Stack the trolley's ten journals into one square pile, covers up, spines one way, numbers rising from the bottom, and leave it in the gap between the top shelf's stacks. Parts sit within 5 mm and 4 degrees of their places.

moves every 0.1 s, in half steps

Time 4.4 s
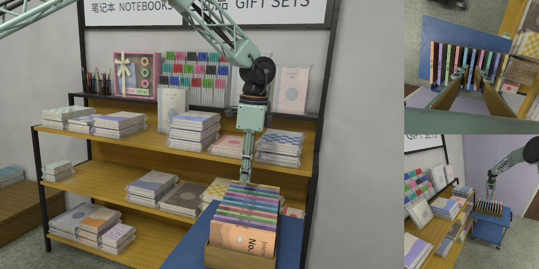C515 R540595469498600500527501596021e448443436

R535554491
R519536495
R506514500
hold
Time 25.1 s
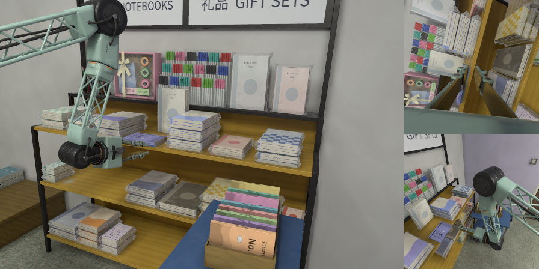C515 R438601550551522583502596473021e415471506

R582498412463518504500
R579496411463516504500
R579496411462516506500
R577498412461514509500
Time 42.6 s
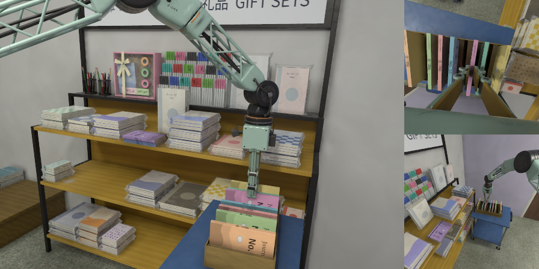C515 R546608476500600500529500596012e455459441

R500414500
R500394500
R498384501500498500500
R485384506502492499500
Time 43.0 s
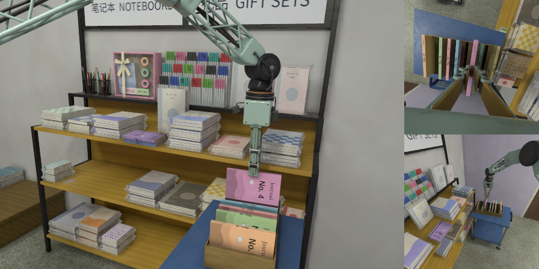C515 R546587476501600500528499596012e450447439

R468392512502486495500
R441416525503472490500
R417438535501460487500
R400462541501452485500
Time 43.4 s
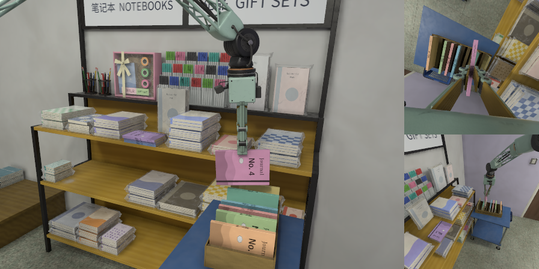C515 R533572482511599504506496600012e435427438

R393476544501450485500
R393486544501448487500
R393486544501446487500
R395484543501446485500
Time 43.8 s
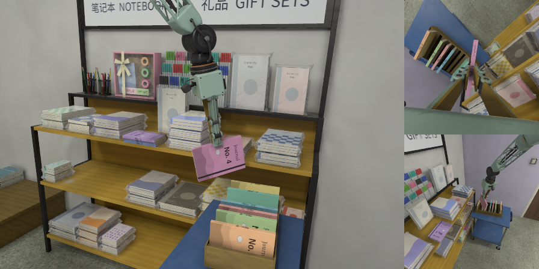C515 R511568491522597511467497595012e416410440

R393486544498448484500
R393486544497448482500
R393486546497448482500
R393486544497446482500
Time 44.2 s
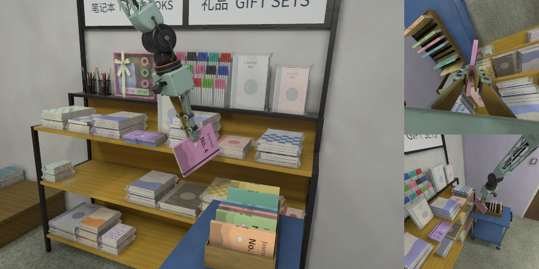C515 R489566500533592520435506576012e400398441

R395488545496446480500
R397490544496448478500
R400492547495450476500
R400494552494450474500
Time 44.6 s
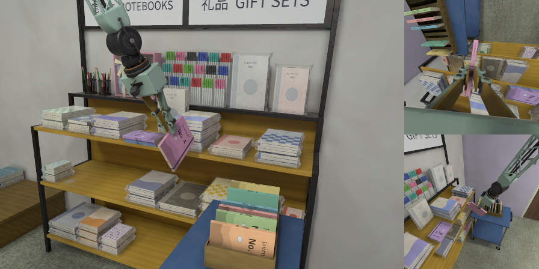C515 R469564508540586532415522547012e387391442

R395496560494448472500
R397498562495446470500
R406502560497446471500
R406504567499444470500
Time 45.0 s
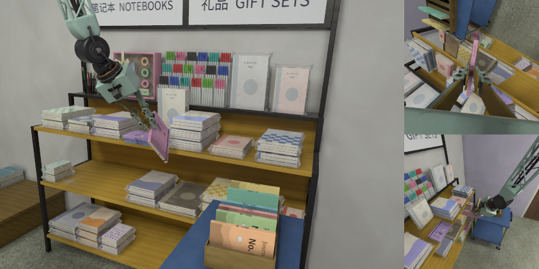C515 R448564521546577544412545513012e378390449

R411506565498446468500
R418510564500448468500
R423514567501448465500
R426518570503448463500
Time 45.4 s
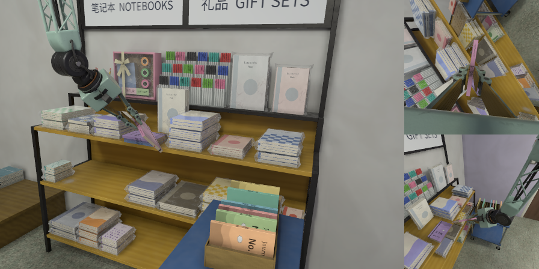C515 R431565533546565560428567483012e375394460

R430520573504450462500
R433524576506452459500
R440528577507454458500
R453532576513460461500
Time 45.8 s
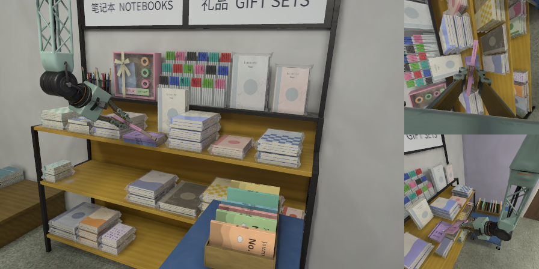C515 R418570548542551575459585466012e379407478

R464538574516466464500
R477540567519474467500
R493540559522482474500
R505540552524488480500
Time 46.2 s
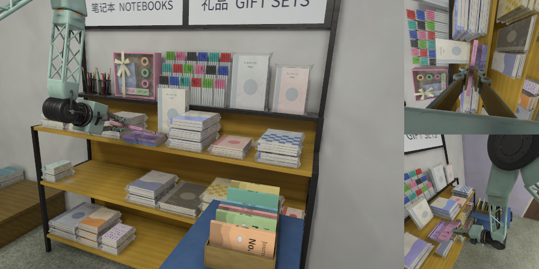C515 R414577561538532587483595472012e387429497

R511542549526492484500
R514544548528494483500
R519546544528496485500
R525546542531498486500
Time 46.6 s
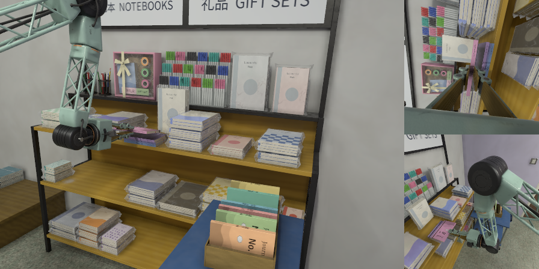C515 R417585571537512592496599489012e397456511

R525542537528500489500
R522536528522500491500
R513524516514500497500
hold
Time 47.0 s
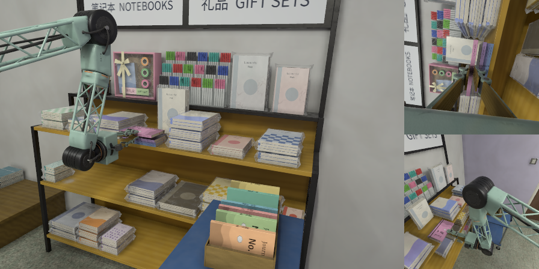C515 R420592576537497593501600503012e402478518

hold
hold
hold
hold
R501500502501500497500
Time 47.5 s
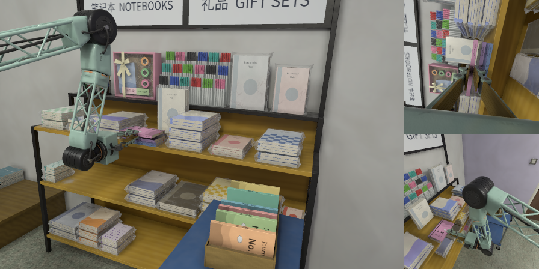C515 R420591576538498593500600502012e402478518

hold
R503500501502500499500
hold
hold
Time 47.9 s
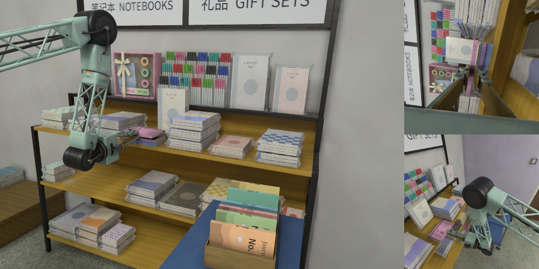C515 R421592576538497593501600503012e403478518

R501510504
R504518509502500499500
R507516519
R509508524
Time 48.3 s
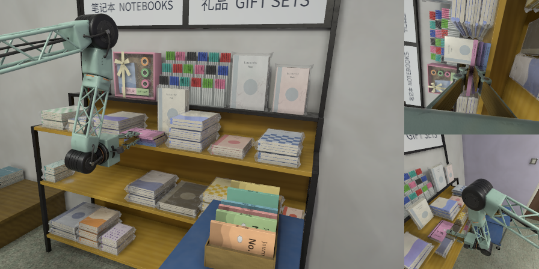C515 R422594578537496593501600504012e403482519

R506504521
R506506515498500501510
R503502507498500501508
R501500504500500500500
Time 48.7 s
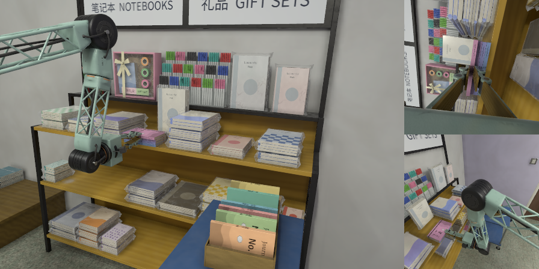C515 R423595581537497593501600503015e402481520

hold
R500502500
hold
hold
R496502489
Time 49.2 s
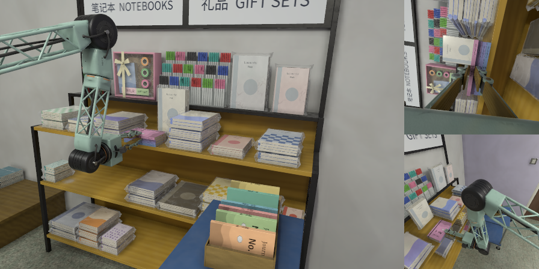C515 R423595581537497593501600503020e402481520

R489502472
R487502449499502503500
R494500434499504509500
R526500423499510524500
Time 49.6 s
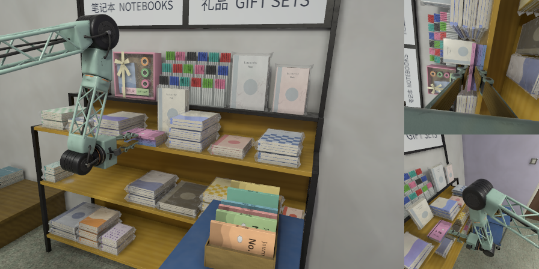C515 R421596570540500592496600501021e404482519

R563498420497516537500
R586496419497522546500
R593496419496526551500
R591496419497530553500
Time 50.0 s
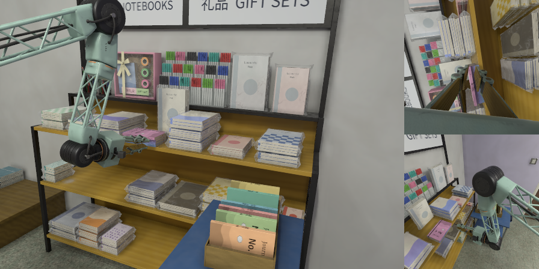C515 R438595554550516585465593504021e413470507

R591498419497532553500
R590498418497534553500
R589498416497536553500
R588498416497538553500
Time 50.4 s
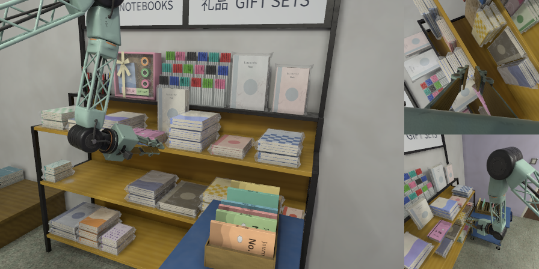C515 R456595537559535573436575516021e419451490

R588500416499542552500
R588500416499544552500
R587500415499544552500
R585500415501544551500
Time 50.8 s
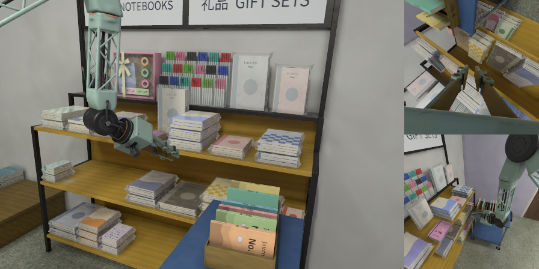C515 R474595520561554557421548539021e420434473

R585500415500546549500
R582502419499548548500
R580502419499550548500
R580502419500550545500
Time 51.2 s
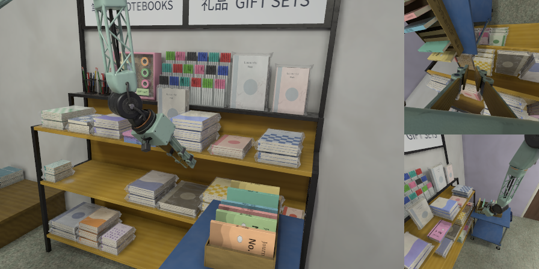C515 R490597503556572540427521565021e420422456

R580500419500550543500
R579502417500552543500
R579504417501552540500
R579506417500552539500
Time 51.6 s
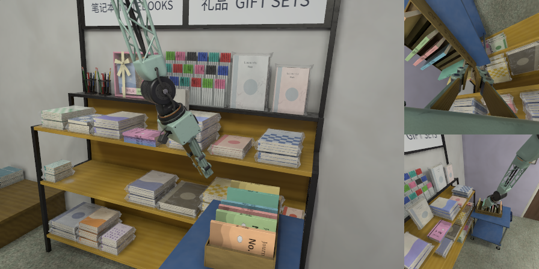C515 R506597486543587524451500587021e423418444

R580508419498552539500
R580508419497552537500
R582508412499552537500
R581510406496554534500
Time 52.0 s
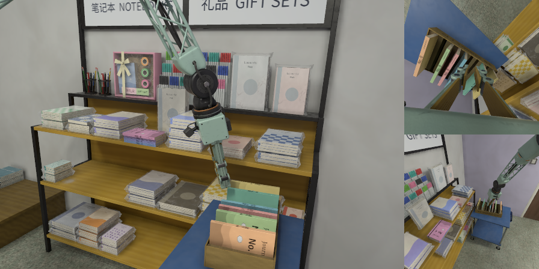C515 R523599469524597511488492599021e433423435

R576510419494552534500
R571512423493550531500
R565512430491544527500
R549510449492534518500
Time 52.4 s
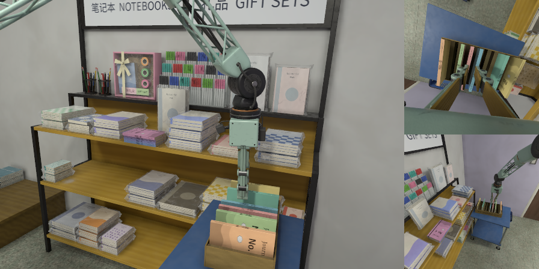C515 R536600454503600502523497597021e446437428

R533508468494520511500
R514506486497510503500
hold
hold
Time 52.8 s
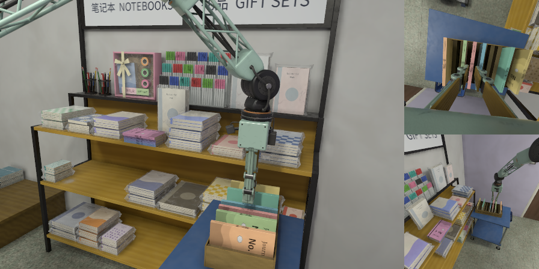C515 R539601451499600501530500595021e451443426

hold
R501510502
R501520502
R501540502
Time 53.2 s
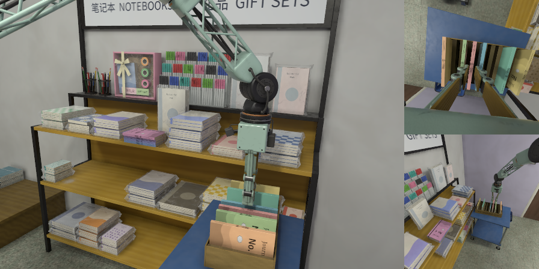C515 R539604451500600500529500596021e451443426

R500550500
R500548500
R500532500
R500512500
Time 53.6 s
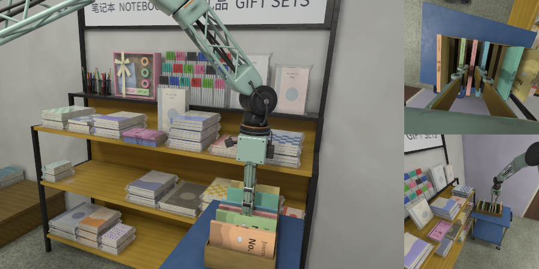C515 R539612452500600500529500596021e454449427

R500504500
hold
R500500500500500500479
hold
hold
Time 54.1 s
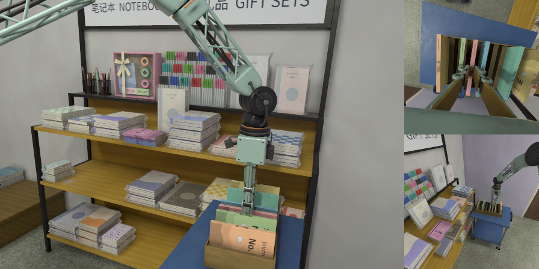C515 R539612451500600500529500596013e454449427

hold
hold
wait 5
R497486499
R497470499
